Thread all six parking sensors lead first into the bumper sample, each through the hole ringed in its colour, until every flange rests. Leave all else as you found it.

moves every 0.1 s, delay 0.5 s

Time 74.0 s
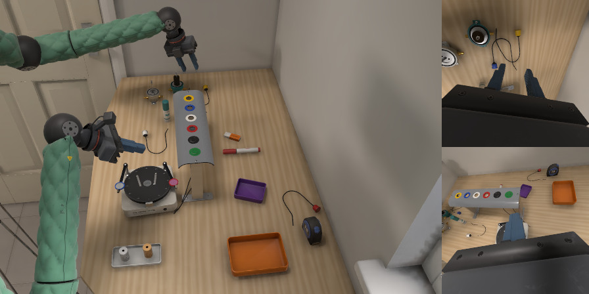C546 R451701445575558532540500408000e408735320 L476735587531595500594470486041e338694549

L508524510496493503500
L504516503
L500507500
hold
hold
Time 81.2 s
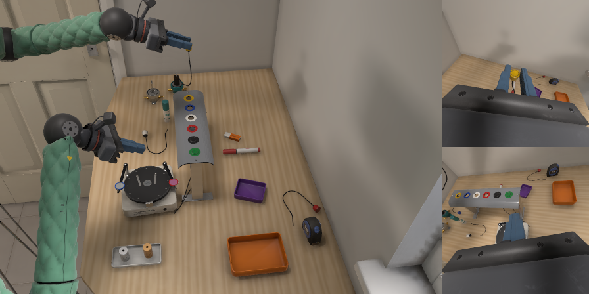C546 R451701445575558532540500408000e408735320 L480666519592536515517498401020e320689555

hold
hold
hold
L500499498
hold
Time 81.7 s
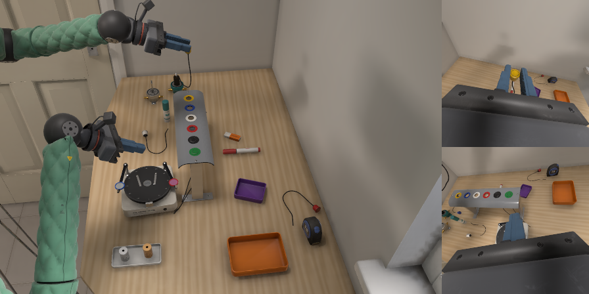C546 R451701445575558532540500408000e408735320 L480665516593535514514500401020e321690554

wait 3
R500499504502500500500
R501500511505499500510
R504502523509498501508
R506503533512497501512
R507504542515496502500e502503518
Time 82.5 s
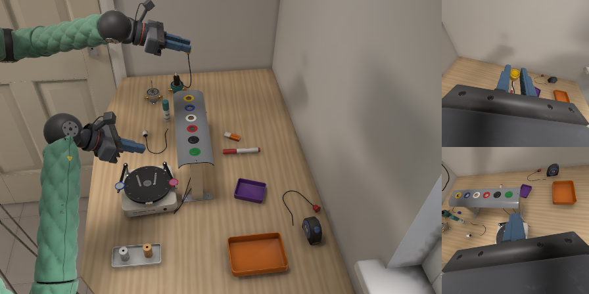C546 R451701445575558532540500408000e408735320 L480666516593535514514500401020e321690554

R507504547517495502512e503502518
R508504548518495502500e501502519
R508504549519495502506e499502520
R508503547519495501500e499502520
R507503548519495501506e499502523
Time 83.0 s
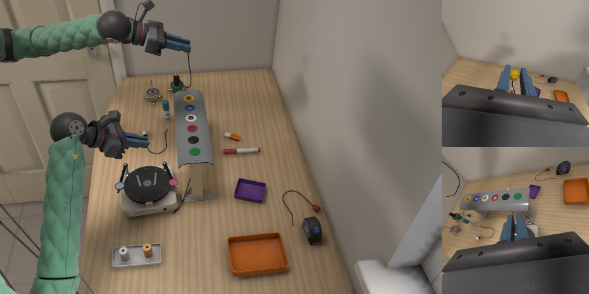C546 R453703454573555540542511410006e407736324 L480666516593535514514500401020e321690554

R507503548519495502500
R508503549519495502505
R508503548519495502500
R508503548519495502505e494500532
R508503547518495501500
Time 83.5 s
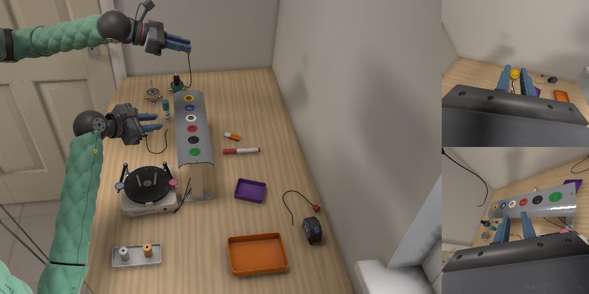C546 R458706480568541561548539421024e406738334 L480666516593535514514500401020e321690554

R509502544516495501500
R511502537511496501500
R512501531507498501500
R511500521
R507499513502500500503e507496518
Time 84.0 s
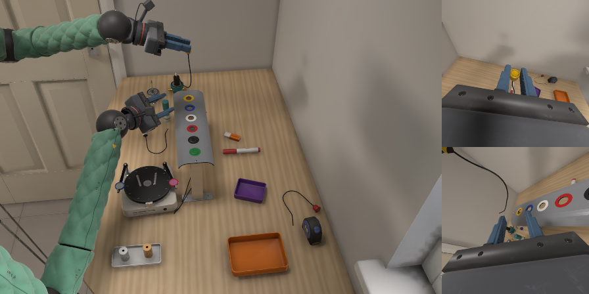C546 R463708506561520576552563442040e402739348 L480666516593535514515500401020e321690554

R504498505e509497509 L499498497
Re506498506
hold
hold
hold
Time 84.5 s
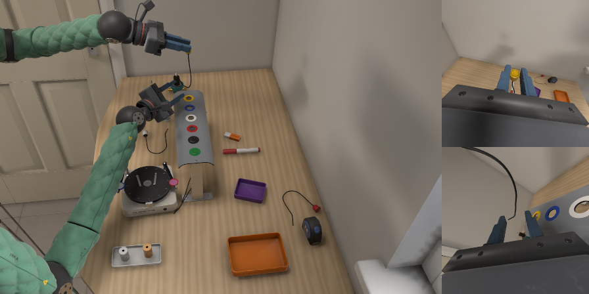C546 R469710525557507582553573456040e399738363 L480666516593535514514500401020e321690554

hold
hold
hold
R499499499
hold
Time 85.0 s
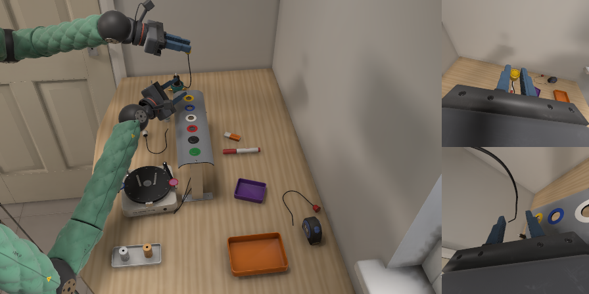C546 R470710526557506582553573457043e401737365 L480666516593535514514500401020e321691554

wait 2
R503498503500500500495
R507499508500500500490
R510499511
R509499510
R505498506
hold
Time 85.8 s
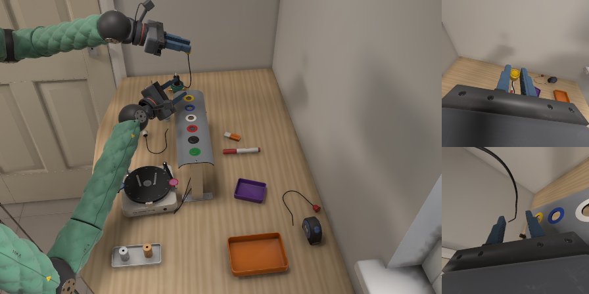C546 R470710527557506582553573457043e400737365 L480666516593535513514500401020e321691554

hold
R500498497500500500467
R500499498
hold
hold
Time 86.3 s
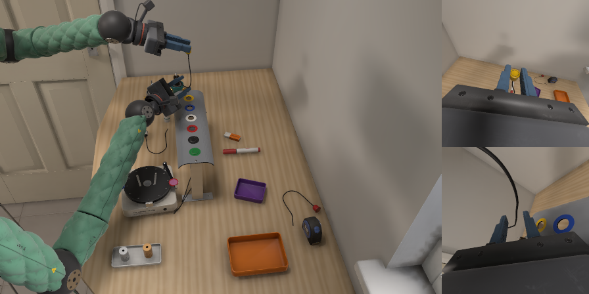C546 R474710532557506582553573457033e403736370 L480666516593535513514500401020e321691554

hold
hold
hold
R500498498499499499500 L499498499
R500498497497499498500 L499497501
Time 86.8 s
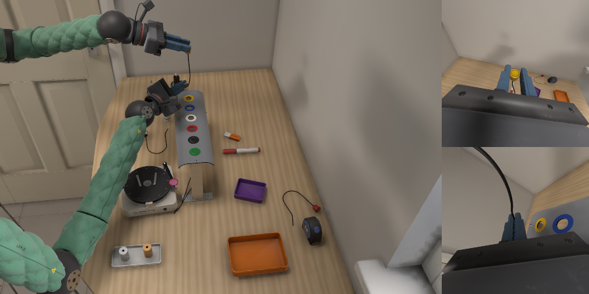C546 R474710532557506582553573457001e403736370 L480666516593535513514500401020e321691554

R501498497493499497500 L499495503
R501498497489499497500 L498494505
R502497496486499495500 L497493508
R502498495483498494500 L497492510
R502498496483498495500e547481500 L497492510
R502497496483498495500 L497492509
R502498495482497494500 L497492509
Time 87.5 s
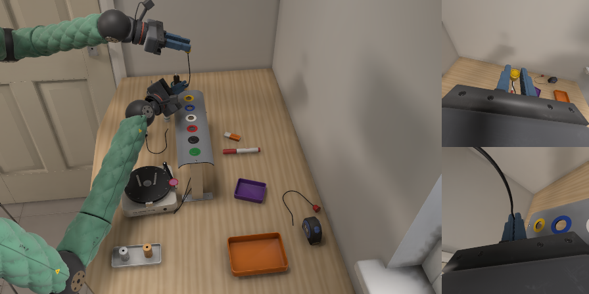C546 R474710531557509582556569454001e407735368 L480665517593535513514500401020e321690555

R502498495482497494500 L496492510
R503498494483498494500 L496492510
R501497495483498495500 L497492509500500499500
R502497495482498494500e529480513 L497491510
R502497495483498494500e527480513 L497492510
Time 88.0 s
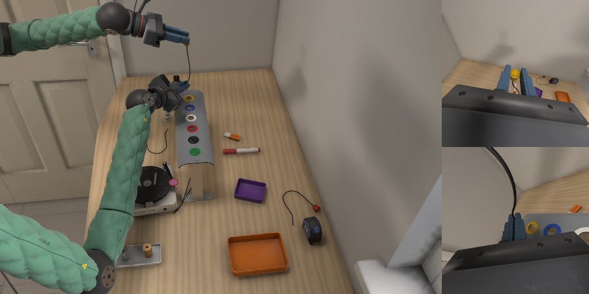C546 R475710530556527578562548438001e428728365 L479662523593535513514500401020e318686558

R502498495485498495500 L497493509
R501498496487498496500 L498494506
R501498497490499497500 L498494504
R500498497494499498500
R500498498497500500500 L499498499
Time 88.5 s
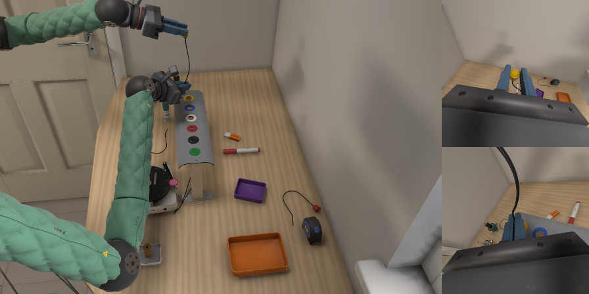C546 R477710528557545569569520430001e443719368 L478659529593534513514500401020e315682561

R500498498499500500500 L499498498
hold
hold
hold
R499501499 L500501498
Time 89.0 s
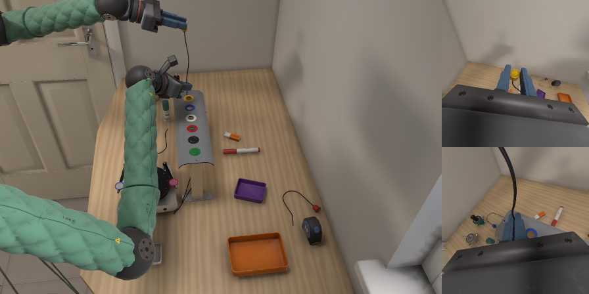C546 R478710526559554560571501430001e450713371 L477657533593534513514500401020e313679563

R499504499 L500504498
R499506499 L499507498
R500507500 L499507498
R501506502 L499506499
R504505504 L500504499
R505503504 L500503498e501498502
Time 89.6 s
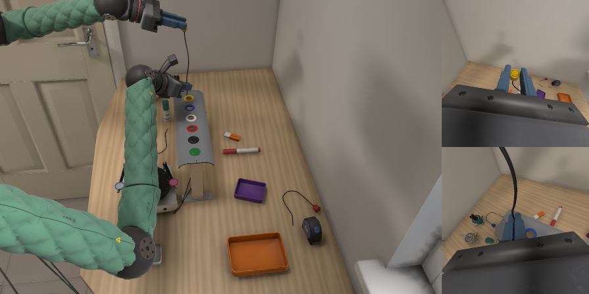C546 R478710526558555560571500430001e450713372 L477657533593534513514500401020e313679563

R505503504 L500503498e501498501
R503503504 L499504498
R500504503 L499505498
R497505501 L499505498
R497504500 L499503498
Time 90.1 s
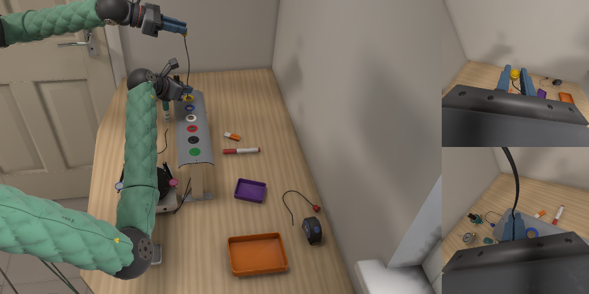C546 R478714528558555560571500430001e449714372 L477661533593534513514500401020e312681561

R498501500
hold
hold
L500499498
hold
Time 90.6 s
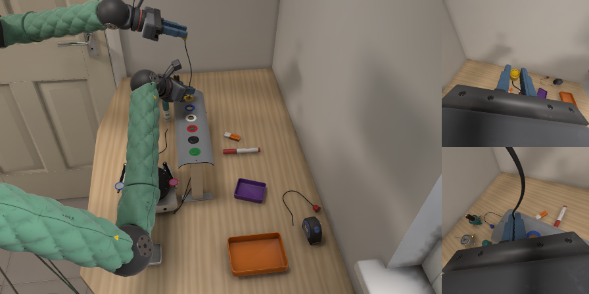C546 R480717530558555560571500430001e448714374 L477664533593534513514500401020e311681561

hold
R499500500e503497505 L499500499
R498503501 L499502499
R498506502 L500506498
R498508503 L500508498501501500500
R498507502 L499508498
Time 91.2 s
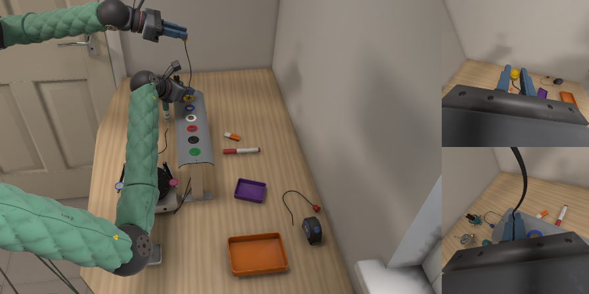C546 R479717531558555560571500430001e448714374 L477665533593534513514500401020e311682561

R499506501500500500517 L499506498
L499504498
R499500498500500500533 L500503498
R498498496 L500504498
R496498494 L499507498
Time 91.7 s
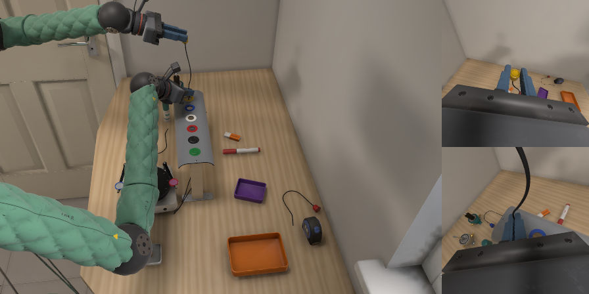C546 R479720532558555560571500430001e447714375 L477667533593534513514500401020e310683560

R491496489 L499509498
R485495481500501500497 L499509498
R479492468500502500500e496508480 L499507498500498501500
R478489455500504500495e496510472 L499506499500496501500
R482487447500506500500e495510468 L499507499500492500500
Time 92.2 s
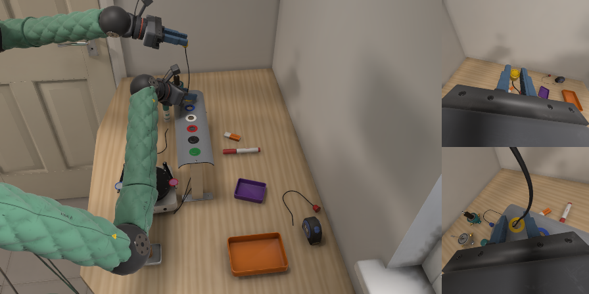C546 R478722532558555560571500430034e446715375 L477671533593534513514500401020e309684559

R485486446500507501495e493510469 L498511500500488500500
R487486446500507501500e492509469 L496515501500484500500
R488487446499508501495e492508470 L495517503500482500500
R489487446499508500500e492507470 L491517505501481500500
R488486446499508500495e492506470 L487515507501480500500
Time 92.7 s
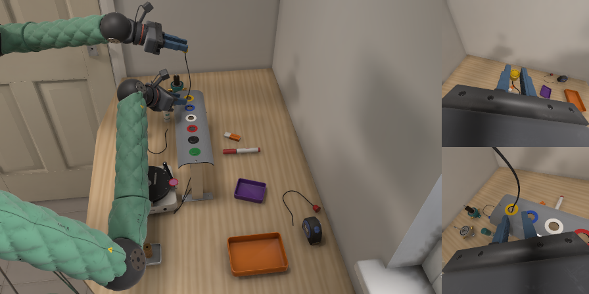C546 R470719520560555558569500428026e444719365 L476676533592535515516500401020e308687557

R488486446499508500500e492505470 L488515505500480499500
R487486445500508501497e492504470 L492516501500480499500
R488487445500508501500e491504469 L498516498501481500500
R489486445499508500500e491502469 L502518495501482501500
R488486445499508500500e491501470 L505522494500487500500
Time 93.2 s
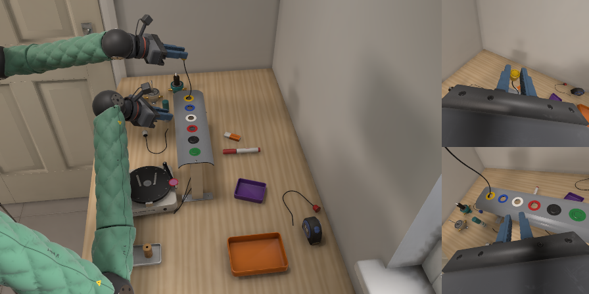C546 R463713492566556550560501420016e440724347 L474684535585535539542500409020e312703544

R488487446499508501493e491500470 L505527494500492500500
R490489457499507500500e493500477 L505530494
R492491469499505500500e495499483 L506532493
R495496483500503500500e498500492 L507532493
L508529494
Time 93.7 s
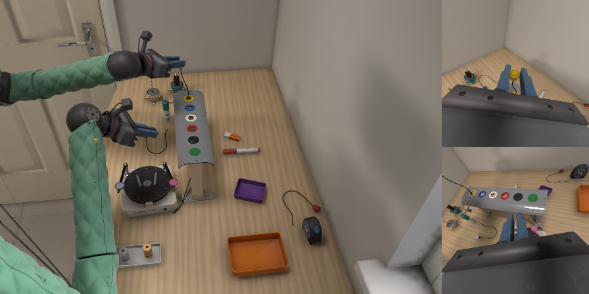C546 R456706464571557540549501413007e435726329 L471693536568535565569501428020e319717527

R500499499 L507523496
L504513497
L501506498
hold
hold
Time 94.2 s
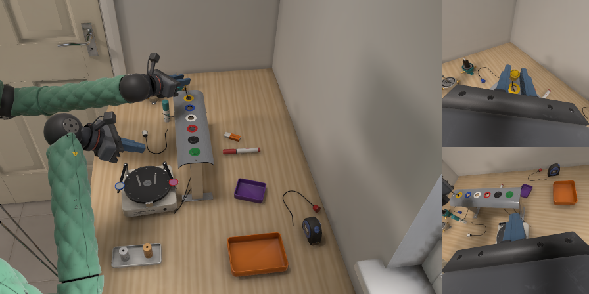C546 R451701445574558533540501408000e431726317 L475709533563535570574501433020e321723518

hold
hold
hold
hold
hold
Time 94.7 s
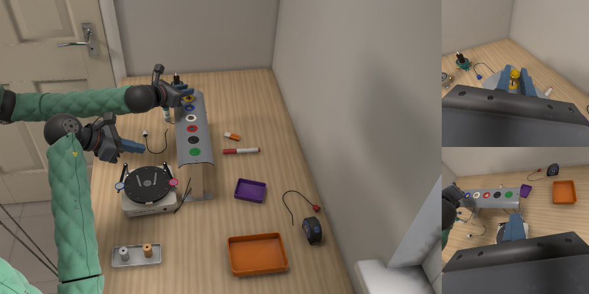C546 R451701445574558532540501408000e431726317 L477716532563535569574501433020e321724515

L499498500
hold
hold
hold
L499501499
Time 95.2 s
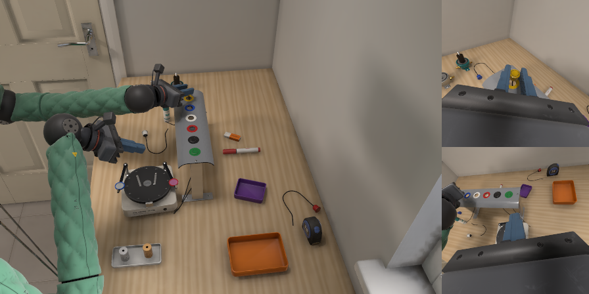C546 R451701445574558532540501408000e431726317 L477716532563535569574501433020e321724515

L499503498
L499506498500500499500
L499508498e501500499
L499510498e501500500
L500509498
L500507499
